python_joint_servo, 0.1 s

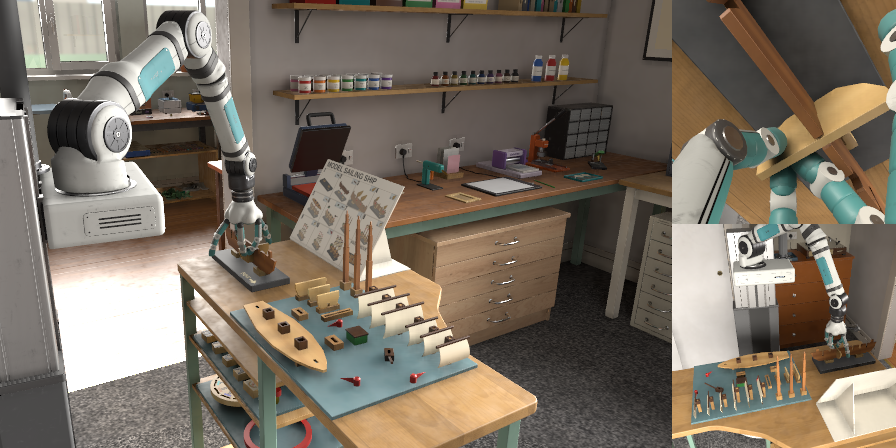R joints -42 55 97 -1 27 127, 464 363 86, 2 0 -100, 11 -99 0, 7, tips 0 -11 146, 89 -29 145, 7 9 147, -7 9 147, -89 -29 145. Torso joints 859. Base. Camera -27 -1207 703, 42 85 -31, 90 -44 2
arm.servo_j([-0.735, 0.958, 1.694, -0.022, 0.469, 2.219])
arm.gripper.move(0.007)
arm.move_thumb(0.000, -0.011, 0.146)
arm.move_index(0.089, -0.029, 0.145)
arm.move_middle(0.007, 0.009, 0.147)
arm.move_ring(-0.007, 0.009, 0.147)
arm.move_little(-0.089, -0.029, 0.145)
torso.move(0.859)
base.move(0.000, 0.000, 0.000)

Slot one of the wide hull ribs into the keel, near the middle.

arm.servo_j([-0.736, 0.958, 1.694, -0.022, 0.469, 2.221])
arm.move_thumb(0.000, -0.010, 0.146)
arm.move_ring(-0.007, 0.009, 0.146)
